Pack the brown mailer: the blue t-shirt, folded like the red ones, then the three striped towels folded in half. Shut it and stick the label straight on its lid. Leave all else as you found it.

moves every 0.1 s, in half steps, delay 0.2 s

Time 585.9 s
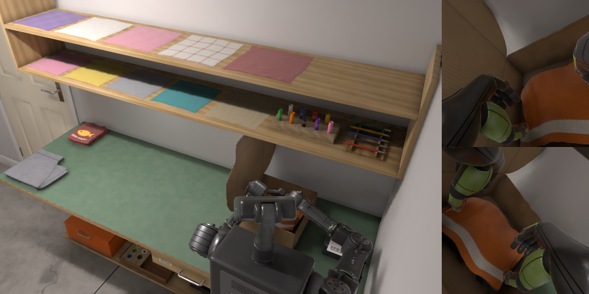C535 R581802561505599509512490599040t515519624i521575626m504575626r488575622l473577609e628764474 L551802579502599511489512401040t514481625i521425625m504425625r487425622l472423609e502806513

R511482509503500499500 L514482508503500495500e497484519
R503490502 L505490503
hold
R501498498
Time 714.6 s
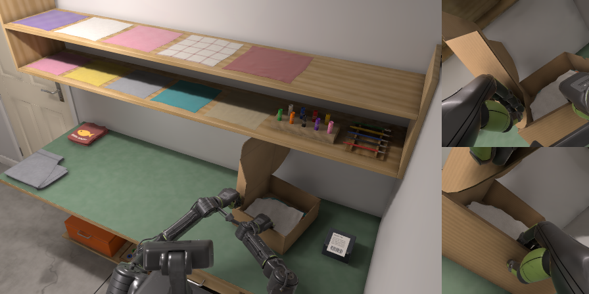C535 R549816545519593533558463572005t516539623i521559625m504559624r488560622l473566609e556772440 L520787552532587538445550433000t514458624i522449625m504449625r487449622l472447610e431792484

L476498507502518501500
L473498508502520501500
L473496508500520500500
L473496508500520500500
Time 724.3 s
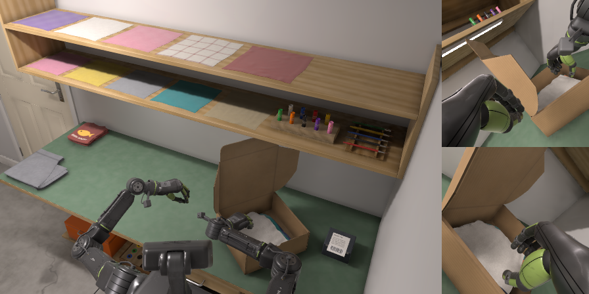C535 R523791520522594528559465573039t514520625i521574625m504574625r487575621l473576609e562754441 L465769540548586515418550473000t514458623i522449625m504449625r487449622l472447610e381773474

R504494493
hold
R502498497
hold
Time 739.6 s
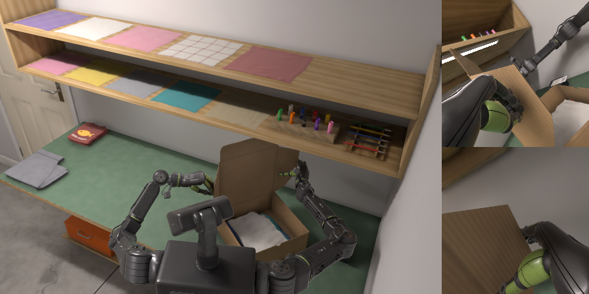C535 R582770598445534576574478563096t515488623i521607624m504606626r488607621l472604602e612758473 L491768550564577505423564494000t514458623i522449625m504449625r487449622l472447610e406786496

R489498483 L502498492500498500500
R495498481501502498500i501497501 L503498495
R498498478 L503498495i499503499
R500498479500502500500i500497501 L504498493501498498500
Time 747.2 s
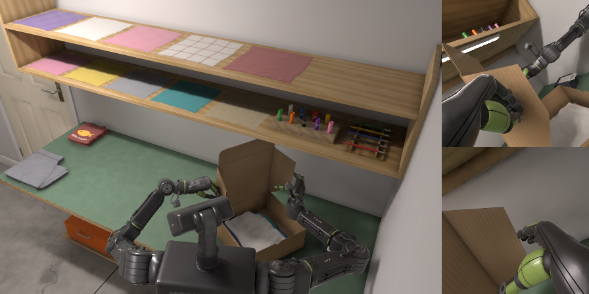C535 R576772577452532581580480556096t515488623i521601625m504606626r488607621l472604602e620760459 L498769545562577514425564482000t514458623i521449625m504450624r487449622l472447610e404789493

R483496493498492503500 L502498497500494500500
R482498495500492504500i500493501 L502498497500494500500
R481498494500492504500i500495501 L503498495500496500500
R481498497i500497500 L503500495500496500500
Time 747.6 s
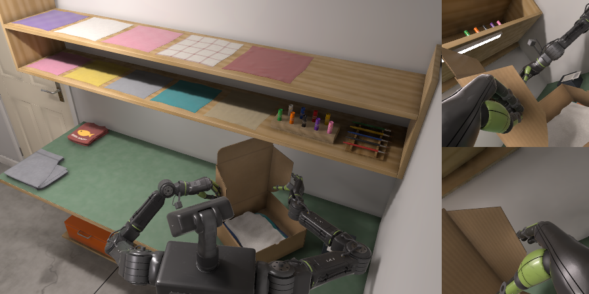C535 R573772575447531579578483560096t515488623i521599626m504606626r488607621l472604602e620760458 L499769544562577517426564479000t514458623i521449625m504450624r487449622l472447610e403790492

R481498497 L502500497501494498500
R481498497 L500498496501494498500
R481498497500500500500i499495502 L500498496500494500500
R482498499i499493502 L500500496
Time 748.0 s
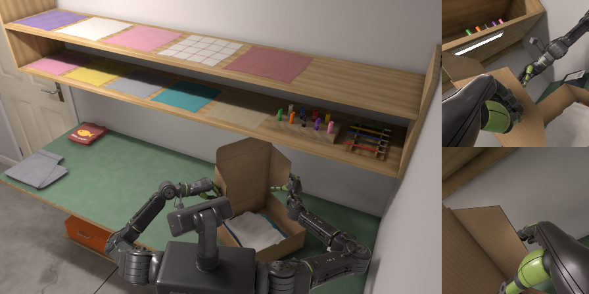C535 R571771575445531578577483561096t515488623i521600625m504606626r488607621l472604602e620760459 L499769544561576520427565476000t514458623i521449625m504450624r487449622l472447610e403790491

R487500499500500500500i499494501 L500500496500496500500
R491500500
R491500500i500498500
Lt500497499
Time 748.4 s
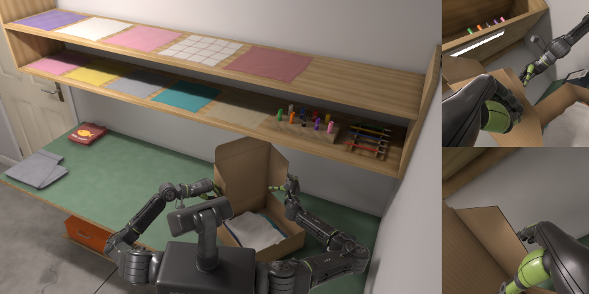C535 R569771575446530578578483560096t515488623i520597626m504606626r488607621l472604602e620761460 L500770543561576522428564474000t514458623i521449625m504450624r487449622l472447610e403790491

Li500502499
hold
Ri500497501
Ri500496501 Li500502500
hold
Ri500495501
Ri500495501 Li500503499
Ri500494501
hold
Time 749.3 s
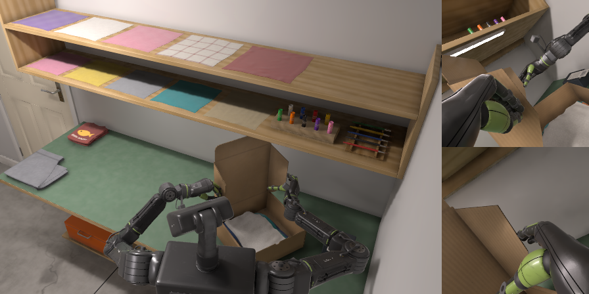C535 R568771575446530578578483560096t515488623i521597626m504606626r488607621l472604602e619761460 L500770544561576522428564474000t514458623i521449626m504450624r487449622l472447610e403790491

Ri500495501
Ri500495501
hold
Ri499496501
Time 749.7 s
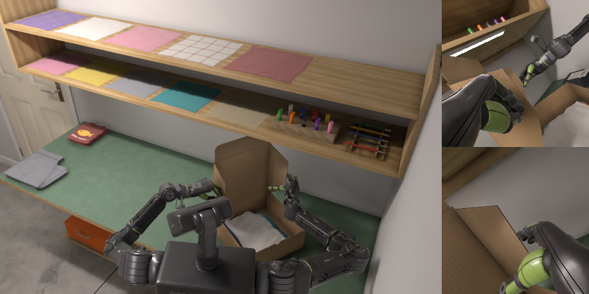C535 R568771575446530578578483560096t515488623i521595627m504606626r488607621l472604602e619761460 L500770544561576522428564474000t514458623i521449625m504450624r487449622l472447610e403790491

hold
Ri499497501 Lt501497499
Ri500499500
Ri500501500
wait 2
Ri500499500
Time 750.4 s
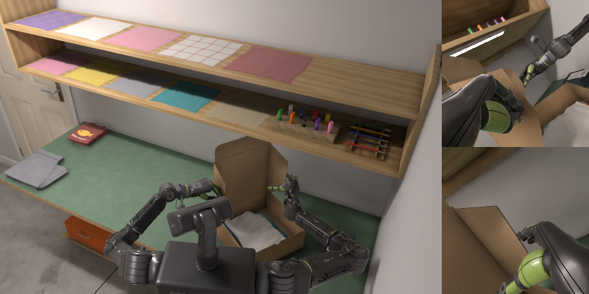C535 R568771575446530578578484561096t515488623i520597627m504606626r488607621l472604602e619761460 L500770544561576522428564474000t514458623i522449625m504450624r487449622l472447610e403790491

Ri500499500
Ri501500500
hold
hold
Ri500498500
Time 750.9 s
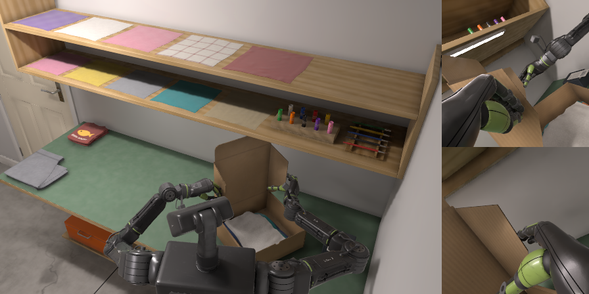C535 R568771575446531578578484561096t515488623i521600626m504606626r488607621l472604602e619761460 L500770544561576522428564474000t514458623i522449625m504450624r487449622l472447610e403790491

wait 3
Ri500497501
hold
Ri500496501
Ri500495501
Ri500494502 Lt501496499
Ri500496501
Ri500495501 Li499503499
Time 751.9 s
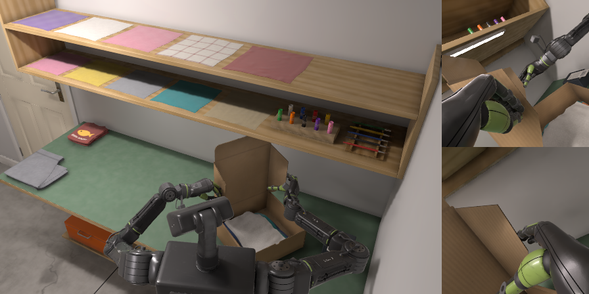C535 R568771575445530578578484561096t515488623i521598626m504606626r488607621l472604602e619761460 L500770544561576522428564474000t514458623i522449625m504450624r487449622l472447610e403790491

Ri500497500
hold
Ri500498501
Ri500497501 Li500503499
Ri500497501
Ri500499500
hold
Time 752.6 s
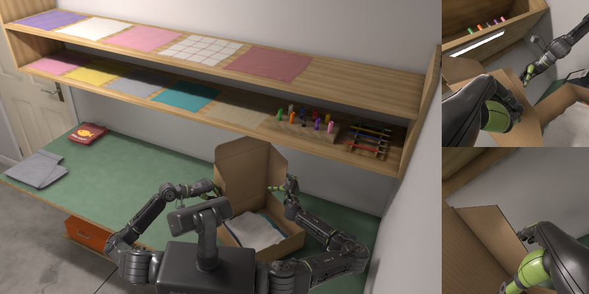C535 R568771575446530578578484561096t515488623i521596627m504606626r488607621l472604602e619761460 L500770544561576522428564474000t514458624i521449626m504449624r487449622l472447610e403790491

Ri500501499
Ri500501500
Ri499500500
Ri500499500 L501498498
R497496498500502500500
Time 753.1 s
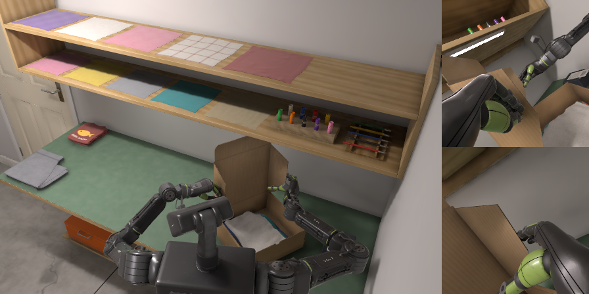C535 R568771575445531578578484561096t515488623i521600626m504606626r488607621l472604602e619761460 L500770544561576522428564474000t514458624i521449626m504449624r487449622l472447610e403790491

R493498496 L501498498500498500500t501497499
R489498496500504500500i500498501
R487498495501506498500i500497501 L501498498502496501500
R484498496501506498500i500495501 L503498499500496500500
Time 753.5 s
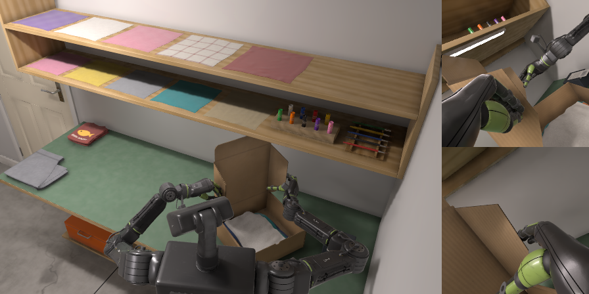C535 R567771575447531579579484559096t515488623i521600625m504606626r488607621l472604602e619761461 L500770544560576522428564473000t514458624i521449626m504450624r487449622l472447610e403790491

R483500497500506500500 L503498499500496500500
R483500497500506500500i500495501 L503500499500496500500
R483500497500508500500 L503500499500496500500
R485500498500508500500i500496501 L503500499500496500500i500502499
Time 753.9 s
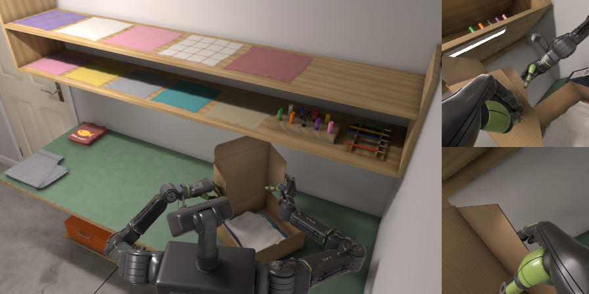C535 R565772574451531582582483555096t515488623i521598626m504606626r488607621l472604602e617763463 L501770544560577525429564471000t514458624i521449626m504450624r487449622l472447610e403791491

R485500498500506500500i500496501 L503498499500496500500e499496502
R485498498500508500500 L504498497500496500500
R485498498500508500500 L503498499500494500500
R485498498500508500500e486500522 L503498499
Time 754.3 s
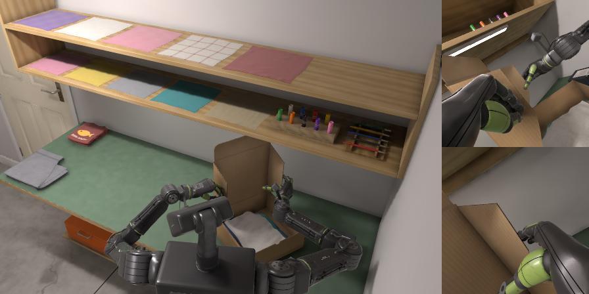C535 R562772574456531585585483550096t515488623i521596626m504606626r488607621l472604602e615764466 L501770544559577526430564469000t514458624i522449625m504450624r487449622l472447610e403790491

R487498499500510500500 L503498499500496500500
R487498499500510500500 L503498499500494500500
R487498499500510500500 L503500499
R486498501500510500500 L504500500500496500500
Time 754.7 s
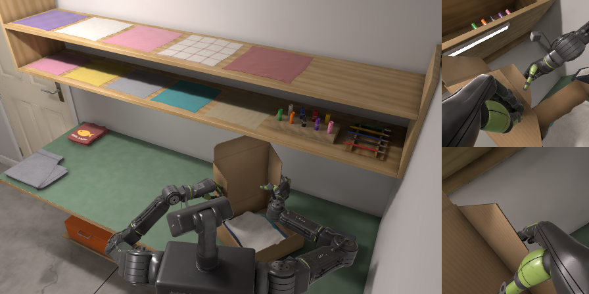C535 R560772574462531587588483544096t515488623i521596626m504606626r488607621l472604602e612765470 L502770545558577529431564466000t514458624i522449625m504450624r487449622l472447610e404791491

R486498501500510500500e478520520 L504498500500496500500i499503499
R488498500498510499500e476524519 L504498497500496500500
R490500501498510499500 L504498497500496500500
R491500500500510500500i500498500 L504498497500496500500
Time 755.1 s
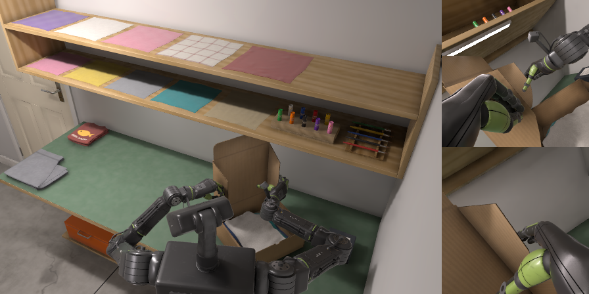C535 R558772575469531590591484537096t515488623i521596626m504606626r488607621l472604602e608768474 L503770545557577530433564464000t514458624i521449625m504450624r487449622l472447610e405792492

R491500500500508500500
Ri500499500 L501500498500498500500
R497498501500502500500
R498498499i500498501
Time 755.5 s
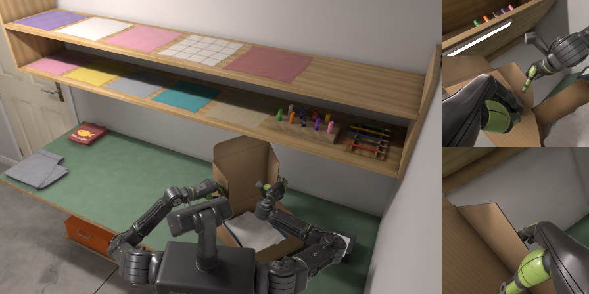C535 R557772575474531591593484532096t515488623i521596626m504606626r488607621l472604602e605769477 L503770545556576532433564462000t514458624i521449625m504450624r487449622l472447610e406792492

L500498500
Ri500497501
Ri500496501
Ri500497501
Ri500498500 Lt500497499
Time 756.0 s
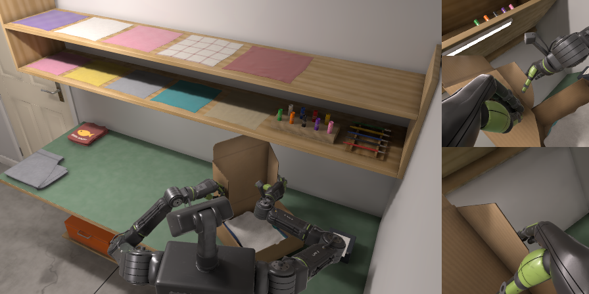C535 R557772575474531592593484532096t515488623i521596627m504606626r488607621l472604602e605770477 L503770545556577532434564462000t514458624i521449625m504450624r487449622l472447610e406792492

Ri500499500 Li500502499
Ri500500499
Ri500499500
Ri499498501
hold
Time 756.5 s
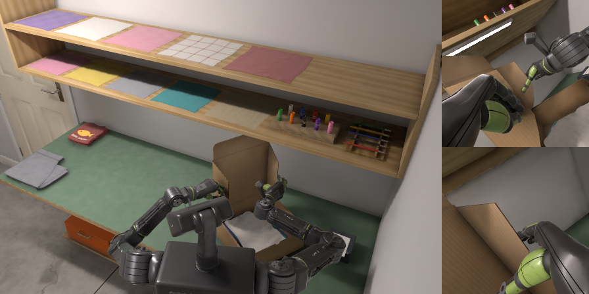C535 R556772575474531591593484532096t515488623i521596626m504606626r488607621l472604602e605770477 L503770545556577532434564462000t514458624i521449625m504450624r487449622l472447610e406792492

hold
Ri500499500
Ri500501499 Lt501497499
Ri500502499
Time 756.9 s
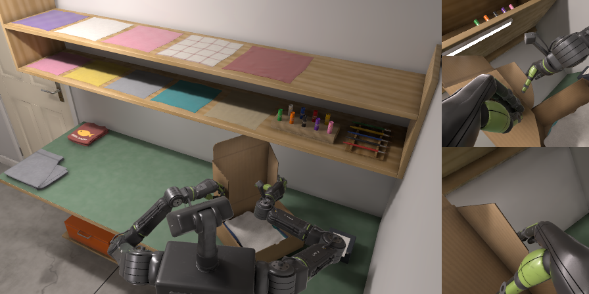C535 R557772575474531591593484532096t515488623i520596627m504606626r488607621l472604602e605770477 L503770545556577532434564462000t514458624i521449625m504450624r487449622l472447610e406792492

Ri500502499 Li500503499
Ri500499500
Ri500498501
Ri500496501
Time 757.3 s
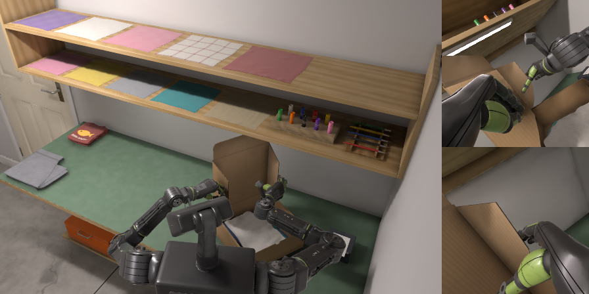C535 R556772576474531591593484532096t515488623i520600625m504606626r488607621l472604602e605770477 L503770545556577532434564462000t514458623i521449625m504450624r487449622l472447610e406792492

hold
Ri500498500
Ri500498501
Ri500497501
Ri500497501
